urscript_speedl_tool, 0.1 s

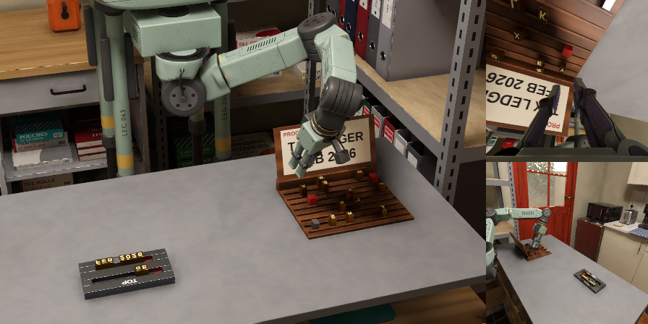R 136 893 1498, -23 87 43, -80 8 -59, 23. Base. Camera 998, 0 51 86, 100 0 0

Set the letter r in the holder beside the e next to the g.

speedl(in_tool([0.003, -0.171, 0.057, -0.07, -0.18, 0.39]), a=5)
rq_move(205)
set_base([0.000, 0.000, 0.00])
